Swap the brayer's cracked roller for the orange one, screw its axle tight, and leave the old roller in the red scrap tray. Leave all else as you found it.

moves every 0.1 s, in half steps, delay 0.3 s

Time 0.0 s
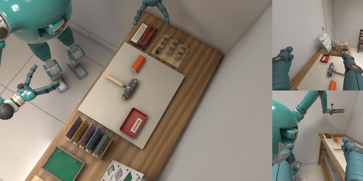C570 R416800370564507577577487437126t500425646i512574647m488574647e334839366 L538759424496507400403525506126t500575645i512426647m488426647e482720453

hold
R500494500 L498492501
R500478500499500498500e496476499 L497476503499500498500e495480504
R499458503497500499500e494452502 L497456505497500499500e494464506
R497444503497500499500e495440504 L497442505497500499500e492454507
R499440503e499440503 L499440503e489458504
R500448500499500498500e500444506 L499448503499500498500e489462504
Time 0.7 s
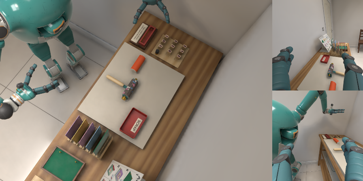C570 R416796370564506577576486437126t500425646i512574647m488574647e334838365 L537755425496506400403525505126t500575645i512426647m488426647e481718453

R500458500e499448511 L499456503e492468502
R498460501e500448513 L501460502e492472502
R500462500e500448515 L500462500e490478501
R502472499501500502500e502452518 L503474495501500502500e492488500
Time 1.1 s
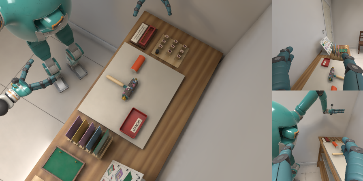C570 R415784370564506577576484437126t500425646i512574647m488574647e333824366 L537742426496505400404527505126t500575645i512426647m488426647e478708455

R503488497501500504500e503460522 L506494492503500503500e496498501
R503506495504500505500 L508514491e503510497
R503512497 L506516494503498503500
hold
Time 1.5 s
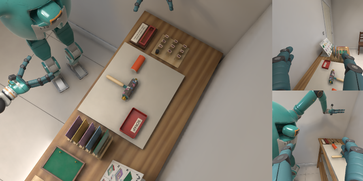C570 R415776370564506577577484438126t500425646i512574647m488574647e334813369 L537735425496505400404526506126t500575645i512426647m488426647e477704455

hold
L497492503
hold
B504497501
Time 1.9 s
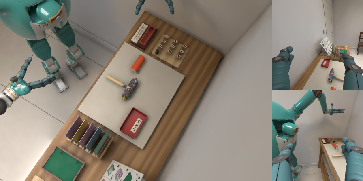C570 R416778369564506577577487437126t500425646i512574647m488574647e334811371 L538737424496507400403524505126t500575645i512426647m488426647e477705455

B510491503
B518485506
B524479508
B530475510
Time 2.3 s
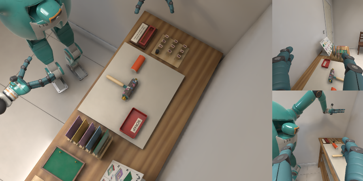C570 R416777369564507577577487438126t500425646i512574647m488574647e334811370 L538737424496507400403524505126t500575645i512426647m488426647e477705454

B534471511
B537468512
B540466513
B542465514
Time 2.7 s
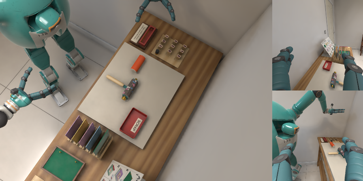C570 R419778352561507579579487440126t500425646i512574647m488574647e337811350 L539737411499507400403524502126t500575645i512426647m488426647e477705439

B542465514
B540466513
B538468512
B534471511
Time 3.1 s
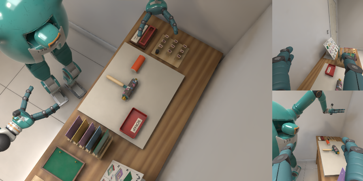C570 R423778332558507581581487443126t500425646i512574647m488574647e341811331 L541737395503507400403524499126t500575645i512426647m488426647e478705424

B530475510
B524479508
B518484506
B512490504
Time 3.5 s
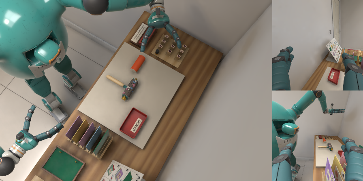C570 R428778312555507583583487446126t500425646i512574647m488574647e346811308 L544737379507507400403524495126t500575645i512426647m488426647e480705406

hold
hold
hold
hold
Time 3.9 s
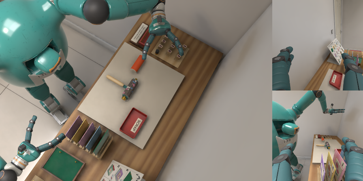C570 R431778303554506584584487447126t500425646i512574647m488574647e349811295 L545737372508507401403524494126t500575645i512426647m488426647e481705396

hold
hold
hold
hold
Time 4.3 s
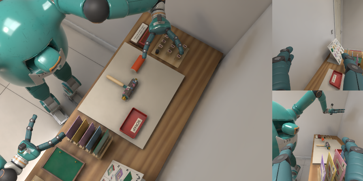C570 R430778304554507584584487447126t500425646i512574647m488574647e349811296 L545737373508507401403524494126t500575645i512426647m488426647e481705396

hold
hold
hold
L501502502
L506504506500496500500
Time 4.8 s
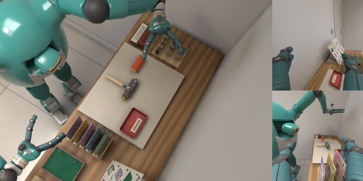C570 R430778304554507584584487447126t500425646i512574647m488574647e349811296 L545737373508507401403524494126t500575645i512426647m488426647e481705396

L512510513502490499500e505510494
L517514520501486497500e504518486
L520518525501482496500e507524483
L527522533503478495500e511530482
L530526543505474494500e512536479
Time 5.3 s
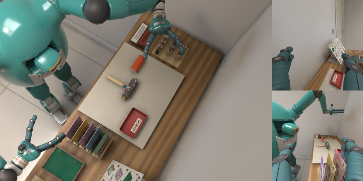C570 R430777304554507584584487447126t500425646i512574647m488574647e349811296 L547738375513507401404525489126t500575645i512426647m488426647e482707395

L531522553505470490500e512540477
L532522561508466485500e513548475
L530520570509464482500e515556474
L526510576512460477500e513562473
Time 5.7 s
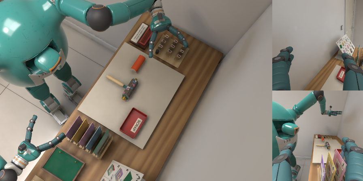C570 R430778304554507584584487447126t500425646i512574647m488574647e349811296 L552743382528508404407528476126t500575645i512426647m488426647e483712392

L521498581514458471500e513570473
L513484582519460467500e516578476
L505464576520466464500e514576483
L497450559522472464500e513570488
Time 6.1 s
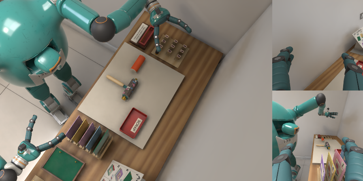C570 R431777304554507584584487447126t500425646i512574647m488574647e349811296 L560746399557509418425545452126t500575645i512426647m488426647e487728385

L494438542521478466500e510560493
L493434523522484470500e511556496
L492424509521490473500e511544503
L492424494523492478500e512540505
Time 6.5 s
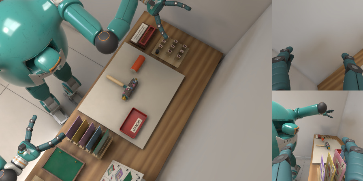C570 R430777304554507584584487447126t500425646i512574647m488574647e349811296 L561739413575504434449567446126t500575645i512426647m488426647e489740382

L490424482521494481500e513536507
L487424473523496480500e513534508
L483424465525496478500e517532514
L478424463526496475500e520536519
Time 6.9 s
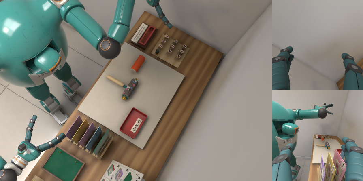C570 R430778304554507584584487447126t500425646i512574647m488574647e349811296 L559721415581499442470585457126t500575645i512426647m488426647e493752383

L472428458528498470500e528540529
L462428453530502463500e535540537
L456440445535506458500e540544548
L450454432541510456500e546546561
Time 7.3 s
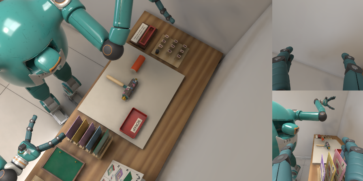C570 R430777304554507584584487447126t500425646i512574647m488574647e349811296 L555705407583497444487596474126t500575645i512426647m488426647e497759387

L442474420547514454500e547546571
L439508406554520458500e544546581
L441542397560524465500e539542586
L443576396563528472500e534538590
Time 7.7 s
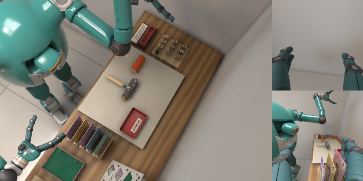C570 R430777304554507584584487447126t500425646i512574647m488574647e349811296 L546694396579489440512599499126t500575645i512426647m488426647e504766396

L448612399566530482500e530536589
L454638412566532490500e523530589
L458658431566530498500e517524587
L460672454564528505500e512520584
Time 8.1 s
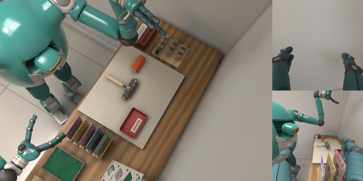C570 R430777304554507584584487447126t500425646i512574647m488574647e349811296 L533703374567500425540585536126t500575645i512426647m488426647e513776414

L461678475562526512500e508516581
L463680495562524516500e504512574
L463670516558520520500e502506568
L464658532553516523500e499504565
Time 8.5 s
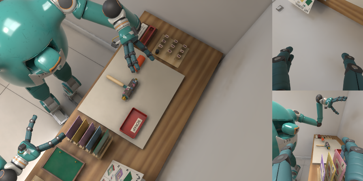C570 R430777304554507584584487447126t500425646i512574647m488574647e349811296 L524738358551537422552559562126t500575645i512426647m488426647e517781433

L466644544548514525500e497502559
L465626551543510524500e497498551
L466610552539508524500e497498543
L470588551534506521500e497496537
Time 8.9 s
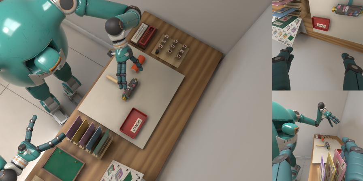C570 R430778304554507584584487447126t500425646i512574647m488574647e349811296 L516776361532574440555537575126t500575645i512426647m488426647e517783448

L473572548529504518500e497496530
L477556541523502514500e497496524
L483542533516502512500e497498518
L490526522511500507500e497498511
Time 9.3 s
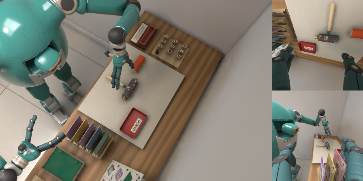C570 R430778304554507584584487447126t500425646i512574647m488574647e349811296 L507803374513593466554522581126t500575645i512426647m488426647e516783460

L495514512506500505500
hold
hold
hold
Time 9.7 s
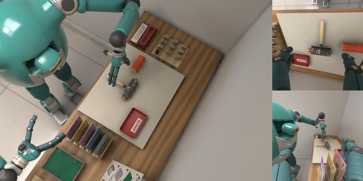C570 R430777304554507584584487447126t500425646i512574647m488574647e349811295 L504811381506597476553517583126t500575645i512426647m488426647e515783463

hold
R516502512500498506500t500506500i500494500m500494500 L497502499502500499500t500493500i500507500m500507500e503492497
R532506523500496513500t500512500i500488500m500488500 L497508499504500499500t500488500i500512500m500512500e504488499
R546508534497496518500t500511500i500489500m500489500 L497512499t500489500i500512500m500512500e504488499
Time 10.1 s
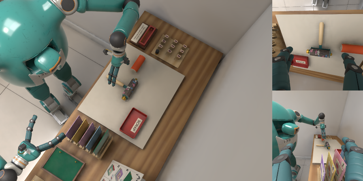C570 R430778304554507584584487447126t500425646i512574647m488574647e349811296 L504811381506597476553517583126t500575645i512426647m488426647e515783463

R554510538496496520500t500509499i500490499m500490499 L496514499504500499500t500491500i500511500m500511500e504490499
R556510539496496522500t500507500i500489500m500489500 L494518502506500500500t500493500i500511500m500511500e502498493
R552506538494496521500t500506500i500489500m500489500 L494518500506498500500t500494500i500511500m500511500e500504492
R549508535493498519500t500506500i500488500m500488500 L493524498506498500500t500494500i500511500m500511500
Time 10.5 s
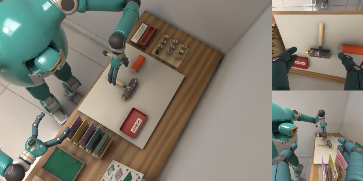C570 R440780311550514585586497450106t500437646i512561647m488561647e355809294 L503814381506598479553515583106t500563646i512440647m488440647e516780462

R548508533493500517500t500507500i500489500m500489500 L491526499508500498500t500494500i500511500m500511500
R548510533493500517500t500507500i500489500m500489500 L491530499508500498500t500493500i500511500m500511500
R549508535491500518500t500508500i500488500m500488500 L491530499508498500500t500492500i500511500m500511500e502502487
R549508537489502518500t500508500i500488500m500488500 L492528500508498500500t500491500i500512500m500512500e505494488
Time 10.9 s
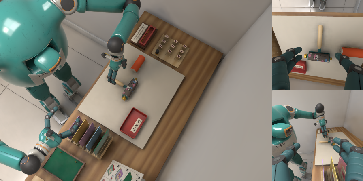C570 R449781318546524586587506452087t500444646i512549647m488549647e362805292 L502818381507598483553511584088t500556646i512451647m488451647e516781461

R551508536487502519500t500509500i500488500m500488500 L492524500508500498500t500491500i500512500m500512500e505494488
R551508536486502517500t500509500i500494500m500494500 L492522500506500498500t500491500i500511500m500511500
R551506536486504515500t500509500i500495500m500495500 L494518500506498500500t500491500i500506500m500506500
R549508537486506515500t500511500i500496500m500496500 L496516499t500489500i500504500m500504500
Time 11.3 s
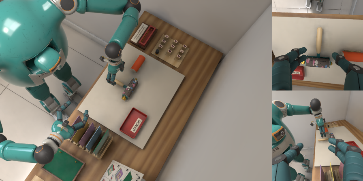C570 R461784327541538583586515451062t500455646i512534647m488534647e374799290 L500825381509599490552504585062t500545646i512466647m488466647e517782457

R547508536485506513500t500512500 L497512499504500499500t500488500
R547508536485506511500t500507498i500493498m500493498 L496510501t500493498i500507498m500507498
R547508536483506512500t500503500i500499500m500499500 L498508501502500499500t500497500i500500499m500500499
R552508540481508512500t500506499i500496499m500496499 Lt500498500i500499500m500499500
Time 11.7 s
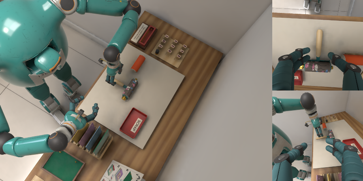C570 R471786334538550578583519447047t500465646i512529647m488529647e382794290 L499828381509599493551501586045t500535646i512472647m488472647e517783455

R555508542480510510500t500502501i500502501m500502501
R547506536481508508500t500501500 L500500500
R533504525487506506500
R516502512i500501500m500501500
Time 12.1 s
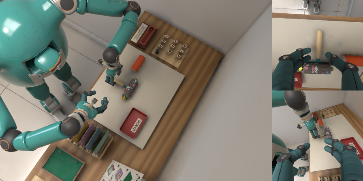C570 R481788342537563568578519441036t500472645i512525646m488525646e394787292 L498829381509599495552499586038t500529646i512474646m488474646e516784454

R505502503498502501500
hold
hold
hold
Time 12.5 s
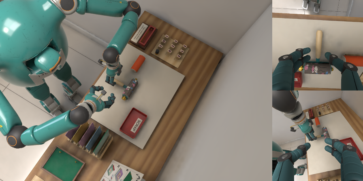C570 R488789346537569562575517436038t500472645i512527647m488527647e402782295 L498829381509599495552500586038t500528646i512473647m488473647e516784454

Re492480488
Re487460477
R500498500e485452478
Re485452479
Re486452483
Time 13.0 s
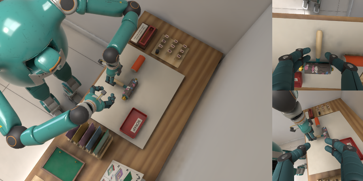C570 R487789346537570562575517436038t500472645i512527647m488527647e401781294 L498829381509599495552500586038t500528646i512473647m488473647e516784454

hold
hold
hold
hold
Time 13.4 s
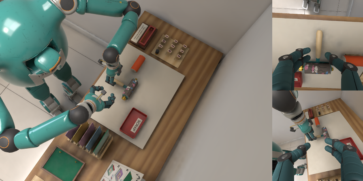C570 R487789347537570562575517436038t500472645i512527647m488527647e398770290 L498829381509599495552500586038t500528646i512473647m488473647e516784454

hold
R500500500517532528500 L510512497503500503500
R500500500534564556500e496480495 L519526492504500507500
R500500500542576567500 L524534490505500509500
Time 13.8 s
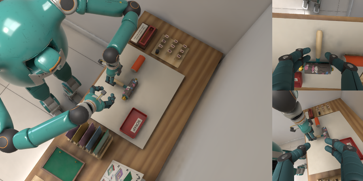C570 R487789346537570562575517436038t500472645i512527647m488527647e398770289 L498829381509599495552500586038t500528646i512473647m488473647e516784454

R500500500539572563500 L522536491505500509500t500498500i500501500m500501500
R500500500525546538500 L517532493504500507500t500499500
R500498500509516514500 L509526495
L504524499t500499500i500501500m500501500
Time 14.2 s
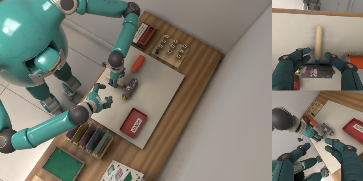C570 R487789347537570562528555421038t500472645i512527647m488527647e397767289 L502835380504600498551499586038t500528646i512473647m488473647e516786453

R500500500500500500500 L500522500
L500514500
L500504500
hold
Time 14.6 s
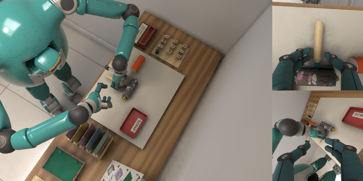C570 R487789347537570562510563423038t500472645i512527647m488527647e397765288 L504841379502600500552499586035t500527646i512474647m488474647e515789453

Lt500495500i500504500m500504500
Li500505500m500505500
Lt500495500i500505500m500505500
Lt500495500i500505500m500505500
Lt500495500i500505500m500505500
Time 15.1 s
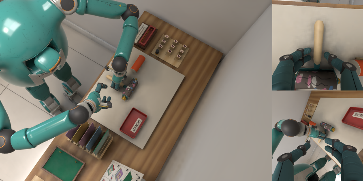C570 R487789347537570562510563423038t500472645i512527647m488527647e397765288 L504842379502600500552499586029t500523646i512477647m488477647e515789453

Lt500495500i500505500m500505500
Lt500499500i500505500m500505500
Lt500493497i500504498m500504498
Lt500482492i500513495m500513495
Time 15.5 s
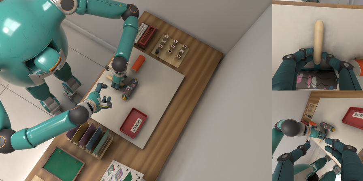C570 R487789346537570562510563423038t500472645i512527647m488527647e397765288 L504842379502600500552499586020t500518646i512482647m488482647e515789453

Lt500472485i500520491m500520491
Lt500470484i500522490m500522490
Li500523490m500523490
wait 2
R509508503504508507500t500501500i500499500m500499500 L501494502491500505500
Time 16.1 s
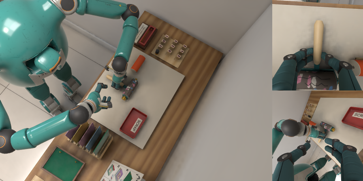C570 R487789347537570562510563423038t500472645i512527647m488527647e397765288 L504842379502600500551499586015t500516645i512483646m488483646e515789453

R519516507509516514500 L504488505481500512500
R527520513512520517500 L505486509474500517500
R531522513513524521500 L505484511470500518500
R531524513513526523500 L505482511470500518500
R531524511513526521500 L507484510472500517500
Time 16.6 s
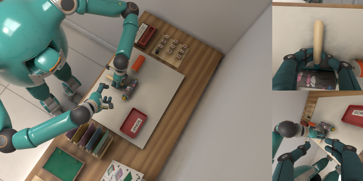C570 R490791347537570562500566425037t500473645i512526647m488526647e400766290 L504841379496599490551510585015t500515644i512483646m488483647e514788461

R531524511513526521500 L507486510472500517500
R531524511515526522500 L508486512470500518500
R531522513515526522500e525498519 L509488514469500516500t500473486i500524489m500524489
R531524513513526523500 L509490514469500516500
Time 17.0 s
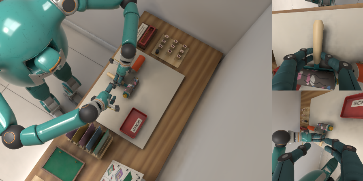C570 R497796350537570562475571434036t500473645i512526647m488526647e405767294 L505837381483594469548535580015t500515644i512483646m488483647e510786475

R531524513513526521500 L509490514470500518500
R531526513513526521500t500501500i500499500m500499500 L509492514470500518500
R533530519512524519500 L508492512475500514500
R535534525510520518500 L507494508480500510500
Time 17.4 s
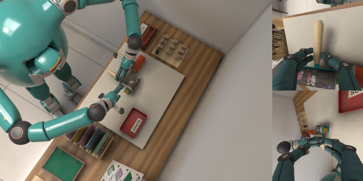C570 R504801353537570562451571449036t500473645i512526647m488526647e411767299 L506835383471581449542558570015t500515644i512483646m488483647e504787487

R527534525505512511500 L504496505489500505500
R517528522 L501498502
R508516512
R501506504
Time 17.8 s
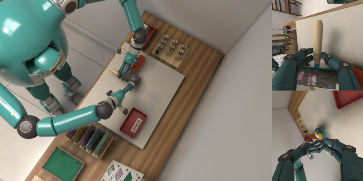C570 R511808358537570562434566464034t500474645i512525647m488525647e417770305 L508833385464568437535573559015t500515644i512483646m488483647e500790492

hold
hold
R504512507504500499500
R509526514506498498500
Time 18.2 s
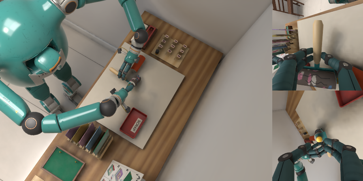C570 R513811360537570562434566465034t500474645i512525647m488525647e418771307 L508833385464568436535573558015t500515644i512483646m488483647e500790492

R510532520506498498500t500504499i500497499m500497499
R510528520505500496500t500502500i500498500m500498500 L500498500497500499500
R510524518t500505499i500496499m500496499
R509518514t500500501i500499500m500499500 L500500500
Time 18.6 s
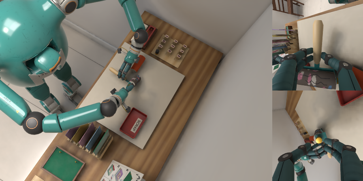C570 R514815362537568564435568466034t500474645i512525647m488525647e419775309 L508833385463568437535573558015t500515644i512483646m488483647e500791492

R505510509t500504499i500497499m500497499
Rt500498501i500501501m500501501
hold
Rt500503501i500498501m500498501
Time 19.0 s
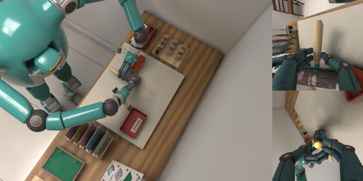C570 R516819366538566565436569467028t500477645i512522646m488522646e421778312 L508833385464568436535574558015t500515644i512483646m488483647e499791492

Rt500511500i500488500m500488500
Rt500504499i500496499m500496499 Lt500474487m500525488
Rt500514494i500489496m500489496
Rt500522489i500484493m500484493
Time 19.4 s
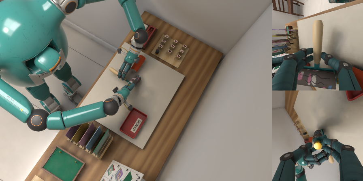C570 R516819366538566565436569467026t500478646i512522647m488522647e421778312 L508833385464568436535574558015t500515644i512483646m488483647e499791492

Rt500527485i500479490m500479490
Rt500525487
Ri500479491m500479491
hold
